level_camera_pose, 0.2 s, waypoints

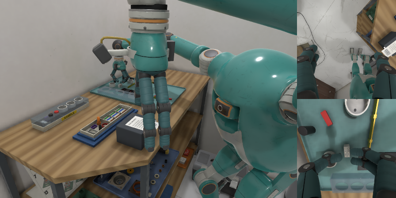R -175 428 1164, 1 100 0, 90 0 -43, 16, tips 0 -17 129, 12 16 130, -12 16 130. L 1 174 300, 0 100 0, -23 0 97, 126, tips 0 75 145, 12 -74 147, -12 -74 147. Base. Camera 462, 1 42 91, 100 -3 0
R456607541501600500590500457016t500500500i500500500m500500500 L500543325500600500477500597126t500500500i500500500m500500500 B500500500

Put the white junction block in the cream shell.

R456610541500600500591500458016i500501500
